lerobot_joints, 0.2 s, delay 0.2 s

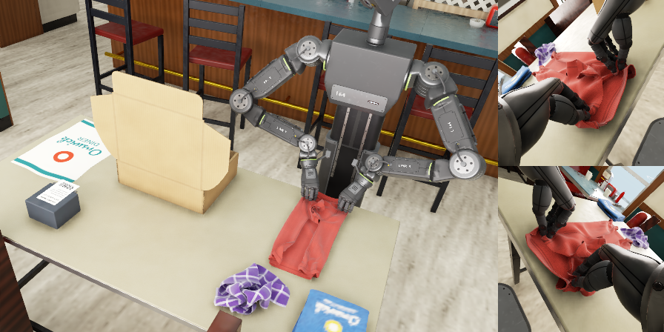R joints 28 45 -95 124 -9 -59 79, 274 -54 16, -6 12 -99, 91 42 0, 0, tips 13 31 105, 18 43 106, 2 43 105, -11 39 103, -23 40 92. L joints 50 41 -120 124 -12 -61 100, 275 57 16, -5 -13 -99, -91 42 0, 0, tips 13 -33 105, 18 -43 106, 4 -41 105, -11 -38 103, -23 -40 91. Torso joints 825. Base. Camera 1571 153 1031, -77 -28 -58, -40 91 9
{"right_j1.pos": 28.1, "right_j2.pos": 45.0, "right_j3.pos": -94.7, "right_j4.pos": 123.7, "right_j5.pos": -9.3, "right_j6.pos": -58.5, "right_j7.pos": 79.1, "right_grip.pos": 0, "right_thumb_x.pos": 12.7, "right_thumb_y.pos": 31.3, "right_thumb_z.pos": 105.3, "right_index_x.pos": 18.4, "right_index_y.pos": 43.4, "right_index_z.pos": 105.9, "right_middle_x.pos": 2.1, "right_middle_y.pos": 43.4, "right_middle_z.pos": 105.3, "right_ring_x.pos": -10.5, "right_ring_y.pos": 39.2, "right_ring_z.pos": 102.8, "right_little_x.pos": -23.3, "right_little_y.pos": 39.8, "right_little_z.pos": 91.7, "left_j1.pos": 50.2, "left_j2.pos": 40.6, "left_j3.pos": -120.0, "left_j4.pos": 123.7, "left_j5.pos": -11.8, "left_j6.pos": -61.3, "left_j7.pos": 99.9, "left_grip.pos": 0, "left_thumb_x.pos": 13.0, "left_thumb_y.pos": -32.8, "left_thumb_z.pos": 105.1, "left_index_x.pos": 18.3, "left_index_y.pos": -42.9, "left_index_z.pos": 105.8, "left_middle_x.pos": 3.7, "left_middle_y.pos": -40.9, "left_middle_z.pos": 104.9, "left_ring_x.pos": -10.6, "left_ring_y.pos": -38.2, "left_ring_z.pos": 102.6, "left_little_x.pos": -22.8, "left_little_y.pos": -40.3, "left_little_z.pos": 91.3, "t1.pos": 825.4, "forward.pos": 0.0, "left.pos": 0.0, "turn_left.pos": 0.0}

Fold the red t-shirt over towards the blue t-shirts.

{"right_j1.pos": 30.0, "right_j2.pos": 46.9, "right_j3.pos": -93.6, "right_j4.pos": 129.0, "right_j5.pos": -5.9, "right_j6.pos": -61.7, "right_j7.pos": 77.2, "right_grip.pos": 0, "right_thumb_x.pos": 19.7, "right_thumb_y.pos": 75.8, "right_thumb_z.pos": 74.7, "right_index_x.pos": 14.5, "right_index_y.pos": 18.4, "right_index_z.pos": 91.6, "right_middle_x.pos": 4.2, "right_middle_y.pos": 30.5, "right_middle_z.pos": 98.3, "right_ring_x.pos": -10.3, "right_ring_y.pos": 38.8, "right_ring_z.pos": 102.4, "right_little_x.pos": -22.7, "right_little_y.pos": 40.4, "right_little_z.pos": 91.6, "left_j1.pos": 52.7, "left_j2.pos": 42.6, "left_j3.pos": -119.0, "left_j4.pos": 129.1, "left_j5.pos": -8.6, "left_j6.pos": -63.7, "left_j7.pos": 97.5, "left_grip.pos": 0, "left_thumb_x.pos": 20.1, "left_thumb_y.pos": -76.0, "left_thumb_z.pos": 74.8, "left_index_x.pos": 14.4, "left_index_y.pos": -17.5, "left_index_z.pos": 91.6, "left_middle_x.pos": 4.4, "left_middle_y.pos": -28.7, "left_middle_z.pos": 97.7, "left_ring_x.pos": -10.4, "left_ring_y.pos": -38.4, "left_ring_z.pos": 102.4, "left_little_x.pos": -22.7, "left_little_y.pos": -40.3, "left_little_z.pos": 91.3, "t1.pos": 825.3, "forward.pos": -0.1, "left.pos": 0.1, "turn_left.pos": 0.0}
